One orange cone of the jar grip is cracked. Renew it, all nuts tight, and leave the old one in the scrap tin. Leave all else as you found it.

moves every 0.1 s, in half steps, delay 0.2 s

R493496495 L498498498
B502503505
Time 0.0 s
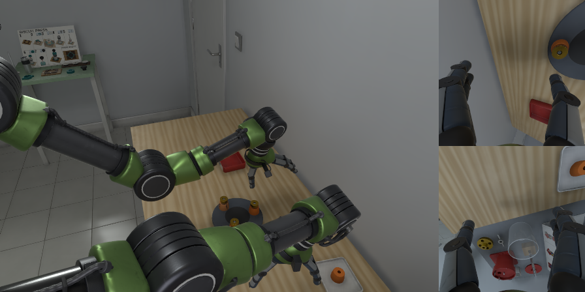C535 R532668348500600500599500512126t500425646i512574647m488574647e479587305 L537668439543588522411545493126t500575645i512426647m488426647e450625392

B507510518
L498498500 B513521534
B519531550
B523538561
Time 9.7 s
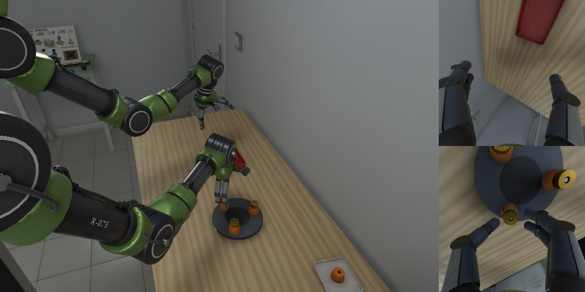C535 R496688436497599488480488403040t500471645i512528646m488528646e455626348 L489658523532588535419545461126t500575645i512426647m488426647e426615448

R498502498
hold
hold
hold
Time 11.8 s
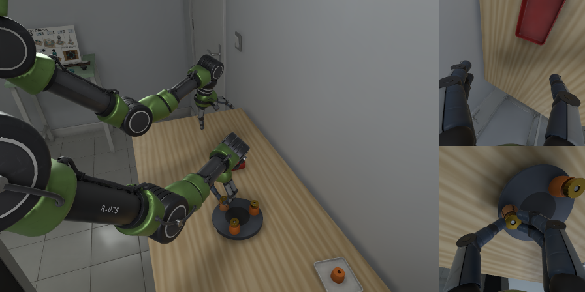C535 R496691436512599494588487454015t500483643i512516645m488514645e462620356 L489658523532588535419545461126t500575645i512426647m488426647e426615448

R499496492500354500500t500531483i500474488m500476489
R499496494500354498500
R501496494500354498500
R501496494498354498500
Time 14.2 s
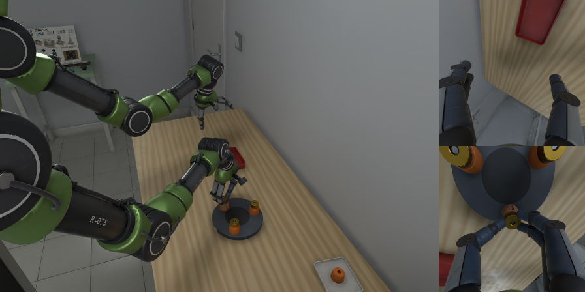C535 R497690437492599491436488424015t500483643i512515645m488514645e453626350 L489658523532588535419545461126t500575645i512426647m488426647e426615448

R500496496500502500500t500507497i500494498m500494498
R500496496500504500500t500499500i500501500m500501500
R500496496500506500500t500498500i500502500m500502500
R500498496500514500500t500498500i500503500m500503500
R500498496500552500500t500497500i500504500m500504500
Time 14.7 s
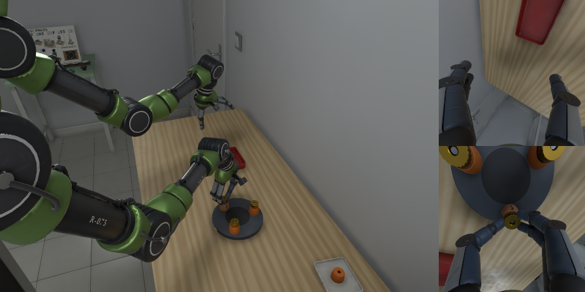C535 R497690437492599491435488425019t500480644i512517646m488516645e453626349 L489658523532588535419545461126t500575645i512426647m488426647e426615448

R499498494500598500500t500494500i500507500m500508500
R500498496500630500500t500493501i500506501m500507501
R502498496500644500500t500493502
R502498496500646498500t500499501
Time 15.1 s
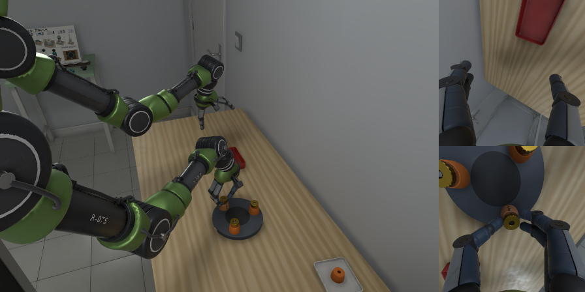C535 R496690436488599494413487453029t500476644i512522646m488522646e453626351 L489658523532588535419545461126t500575645i512426647m488426647e426615448

R501496494500646498500i500501500
R499496494498646498500i500501500
R497496494498646500500
R497496494500646502500
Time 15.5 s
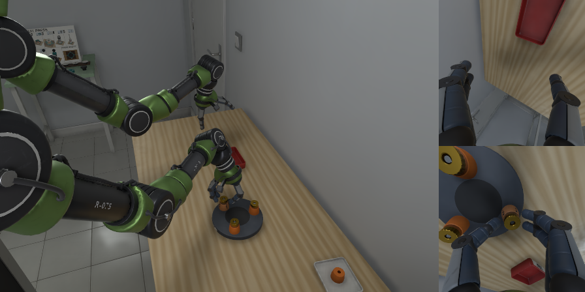C535 R497690436488599506408487537035t500473645i512525647m488525646e455620358 L489658523532588535419545461126t500575645i512426647m488426647e426615448

R497498494500646502500
R495498494500646502500
R495496494500646502500
R495496494500646502500
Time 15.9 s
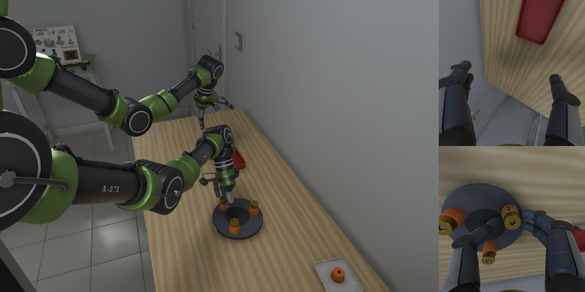C535 R496690436496599513471486595035t500473645i512525647m488525646e459612367 L489658523532588535419545461126t500575645i512426647m488426647e426615448

R496496496500646502500
R494498497500646502500
R496496498500646502500
R496498498500646504500
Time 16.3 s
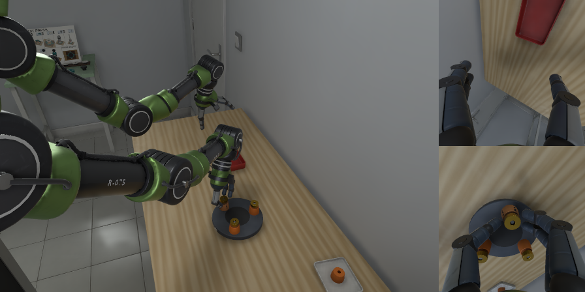C535 R496690436508599512555486582035t500473645i512525647m488525646e464607369 L489658523532588535419545461126t500575645i512426647m488426647e426615448

R498498500500648504500
R498498500500648504500
R500498500502646502500
R500498500502646502500
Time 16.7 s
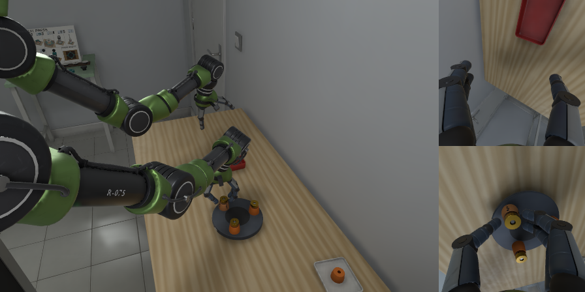C535 R496690436513599501599487510035t500473645i512525647m488525646e465612364 L489658523532588535419545461126t500575645i512426647m488426647e426615448

R500498500502646500500
R500498500502646500500
R502498500502646500500
R502498498502646498500
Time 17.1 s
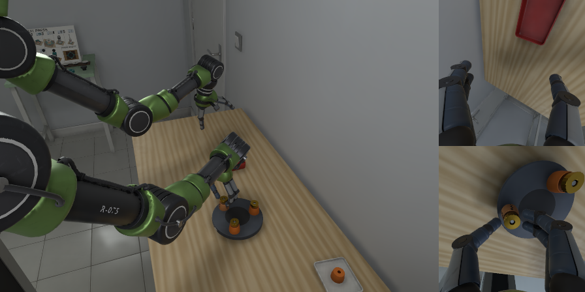C535 R496690436508599490570487430035t500473645i512525647m488525646e462620355 L489658523532588535419545461126t500575645i512426647m488426647e426615448

R502498500502638498500
R500498500504596498500
R500498500504550498500
hold
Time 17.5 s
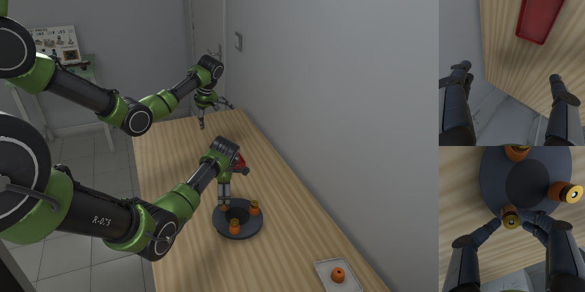C535 R496690436498599487493487401035t500473645i512525647m488525646e457625350 L489658523532588535419545461126t500575645i512426647m488426647e426615448

hold
hold
R500498498500498500500t500504500i500496500m500496500
R500498498498496500500i500495500m500495500
R500498498498494500500t500504500i500495500
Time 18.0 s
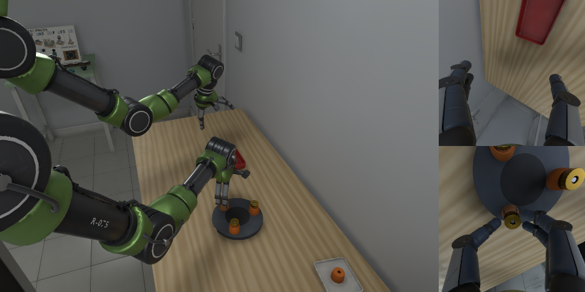C535 R496690437497599489480488403035t500473645i512525647m488525646e455626349 L489658523532588535419545461126t500575645i512426647m488426647e426615448

R500498496500494500500t500504500i500495500m500495500
R498498496500494500500t500504500i500496500m500496500
R498498496500486500500t500504500
R498498496500448500500t500511496i500491497m500492497
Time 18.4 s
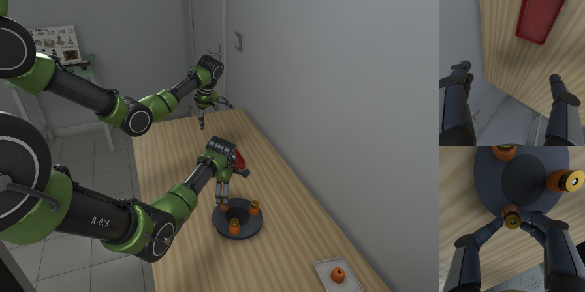C535 R496690437498599488482487402025t500478645i512520647m488520646e455626349 L489658523532588535419545461126t500575645i512426647m488426647e426615448

R498500496500402500500t500525488i500480492m500481492
R496498496500370500500t500532481i500473487m500476488
R496498496502356500500t500528485i500478490m500480491
R495496494502354502500t500527486m500480491
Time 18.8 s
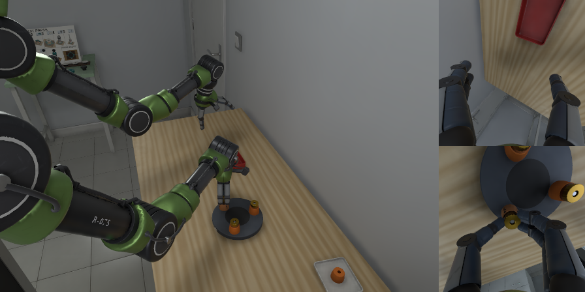C535 R496690437501599487509487401017t500481644i512516646m488515645e457625350 L489658523532588535419545461126t500575645i512426647m488426647e426615448

R497496492500354502500t500525487
R497496492500354502500
R499496492498354502500
R499496492498352502500
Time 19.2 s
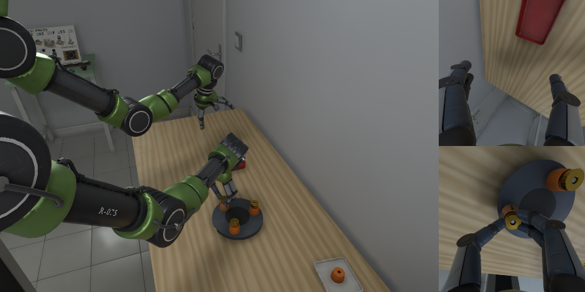C535 R496690437511599493581487443016t500483643i512516646m488515645e462620355 L489658523532588535419545461126t500575645i512426647m488426647e426615448

R499496492498354500500
R501496492500354498500
R501496494500354498500
R501496494498352498500
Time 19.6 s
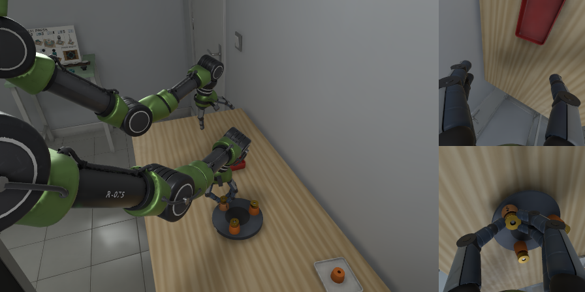C535 R496690436513599504595487527016t500483643i512516646m488515645e465611364 L489658523532588535419545461126t500575645i512426647m488426647e426615448

R503496494498352498500
R504496496498354498500
R504496496496354498500
R504496498496354498500
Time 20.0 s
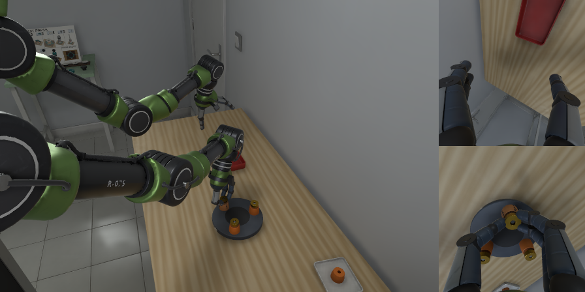C535 R496690436505599514540485591016t500483643i512516646m488515645e464607369 L489658523532588535419545461126t500575645i512426647m488426647e426615448

R502496498498352496500
R502496500498352496500
R502496500500352496500
R500496500500354496500
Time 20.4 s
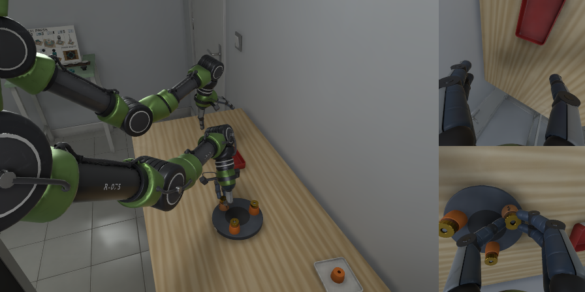C535 R497690436493599512456486589016t500483643i512516646m488515645e460611367 L489658523532588535419545461126t500575645i512426647m488426647e426615448

R500496500502354498500
R498496500502354498500
R498496500502352498500
R498496500502352498500
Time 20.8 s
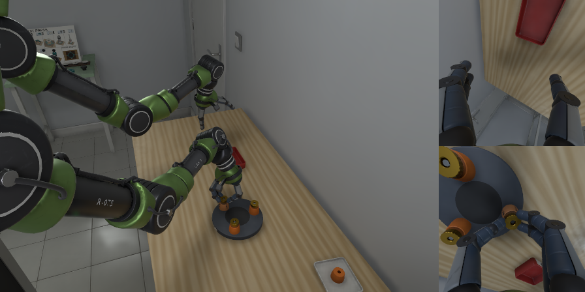C535 R497690436487599502403487522016t500483643i512515646m488515645e455620359 L489658523532588535419545461126t500575645i512426647m488426647e426615448

R498496500504362498500
R498496500504404498500
R500496498504450500500t500527487i500478490m500479491
hold
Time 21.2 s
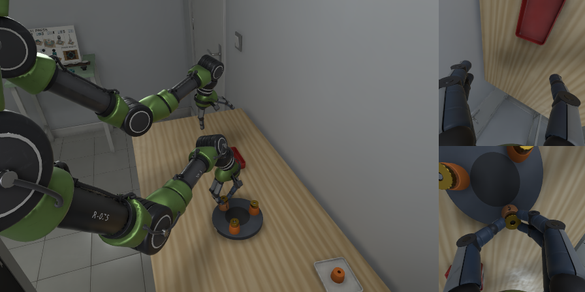C535 R497690437490599491421486440016t500483643i512515646m488515645e453625352 L489658523532588535419545461126t500575645i512426647m488426647e426615448

hold
hold
R500496496502502500500t500520491i500483493m500484494
R500496496500504500500t500507498i500494498m500494498
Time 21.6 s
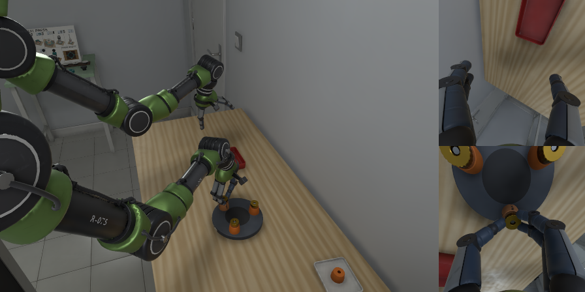C535 R497690437492599490436487424016t500483644i512516646m488515645e454626350 L489658523532588535419545461126t500575645i512426647m488426647e426615448

R500496496500506500500t500499500i500501500m500501500
R500496496500514500500t500498500i500502500m500502500
R500498496500552500500t500497500i500503500m500503500
R500498496500598500500t500497500i500504500m500503500
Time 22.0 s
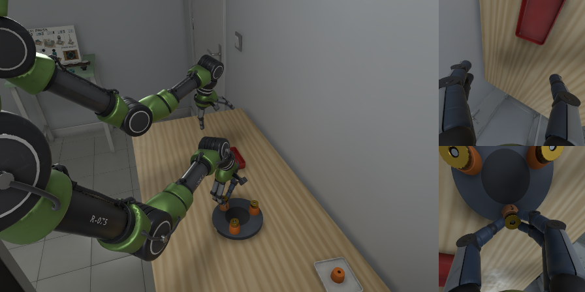C535 R497690437492599490434487426019t500481644i512517646m488517646e454626350 L489658523532588535419545461126t500575645i512426647m488426647e426615448

R499498494500630498500t500494500i500508500m500507500
R501498494500642498500t500493501
R499498494500646498500t500496501m500505501
R500498496500646498500t500499501
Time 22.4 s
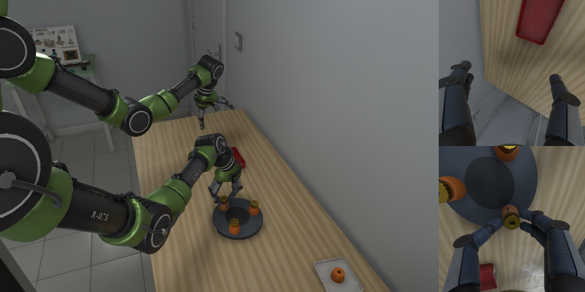C535 R497690436487599496405487473030t500476644i512522646m488522646e453624353 L489658523532588535419545461126t500575645i512426647m488426647e426615448

R500496496498648498500
R499496494498646500500
R497496494500646500500
R495498492500646500500
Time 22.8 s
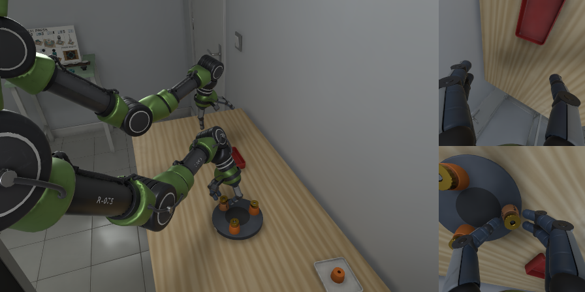C535 R497690436490599508419487557036t500473645i512526646m488525647e456618361 L489658523532588535419545461126t500575645i512426647m488426647e426615448

R495498494500646502500
R495496494502646502500
R495496494502646502500
R496496496500646500500
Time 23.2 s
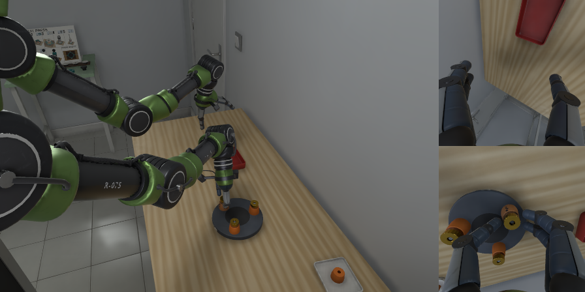C535 R496690436499599514493486599036t500473645i512526646m488525647e461610369 L489658523532588535419545461126t500575645i512426647m488426647e426615448

R496498496498646502500
R496498498498646502500
R496498498500646504500
R498498498502646504500
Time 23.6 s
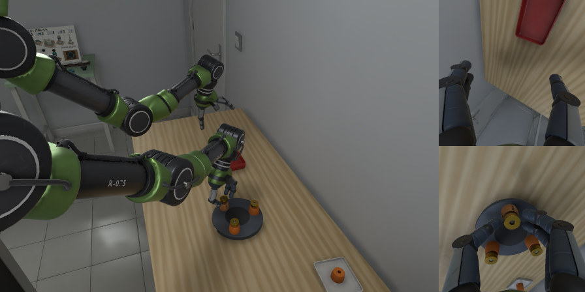C535 R496690436511599509572486568036t500473645i512526646m488525647e465607369 L489658523532588535419545461126t500575645i512426647m488426647e426615448

R500496500502646502500
R498498500502648502500
R500498500502648500500
R500498500502646500500
